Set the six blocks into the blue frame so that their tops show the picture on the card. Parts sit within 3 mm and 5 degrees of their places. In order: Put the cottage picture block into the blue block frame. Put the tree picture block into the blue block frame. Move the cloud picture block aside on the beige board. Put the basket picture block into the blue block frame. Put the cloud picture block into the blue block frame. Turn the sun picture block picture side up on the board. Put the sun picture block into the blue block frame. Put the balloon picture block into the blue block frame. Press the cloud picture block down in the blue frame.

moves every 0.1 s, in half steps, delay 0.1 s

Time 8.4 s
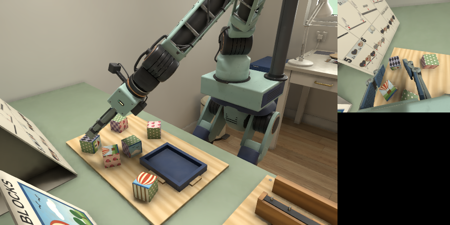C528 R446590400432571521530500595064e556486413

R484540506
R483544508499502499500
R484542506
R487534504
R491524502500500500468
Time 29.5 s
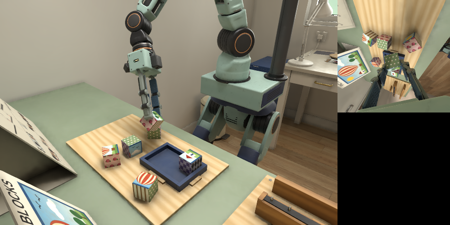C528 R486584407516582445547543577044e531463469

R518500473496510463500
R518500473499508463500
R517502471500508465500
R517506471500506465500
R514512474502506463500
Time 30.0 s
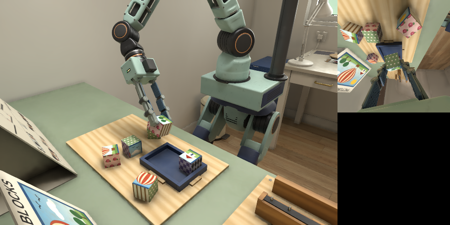C528 R491584399537573442566523572044e520469464

R510528481502504466500
R503544489500504470500
R499540496501502480500
R499530499502502490500
R501514499
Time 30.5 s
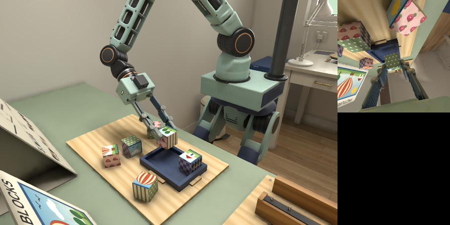C528 R493592395555560442572502570044e504482459

hold
R500500500
hold
hold
hold
R499508499
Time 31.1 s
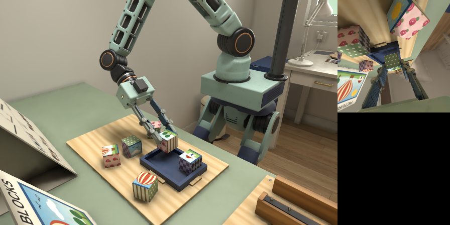C528 R493594395555560442572501569044e503483458

R497516497
R497522497
R499524499
R500522503e484514506
R500518506
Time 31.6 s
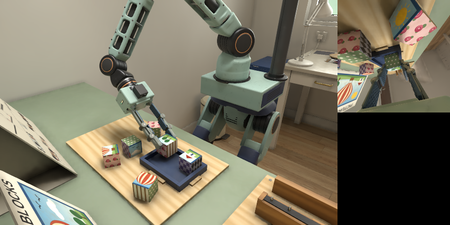C528 R492599394555560442572501569044e500487458

R500512506
R500506503
hold
hold
R500504500500500500511
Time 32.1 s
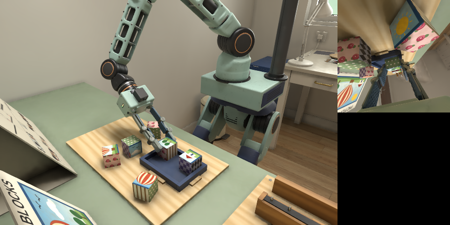C528 R492601395555560442572501569044e499487458

hold
hold
hold
R500498500
hold
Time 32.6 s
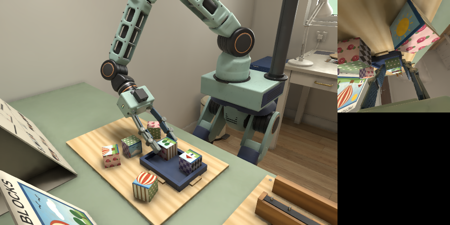C528 R492602395555560442572501569055e498488458

R500494500
R500482500
R500468500500500503500
R499454501500500506500
R497452503501500513500
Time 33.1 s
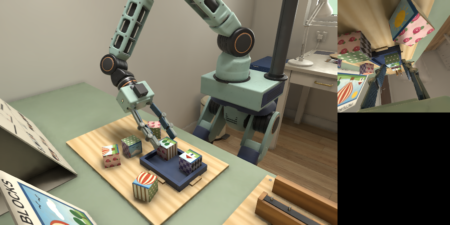C528 R492597395554561442572502569055e501485459

R494466503500498524500
R493482504501498531500
R490492504501498534500
R488496505501496534503
R488498505502494536500
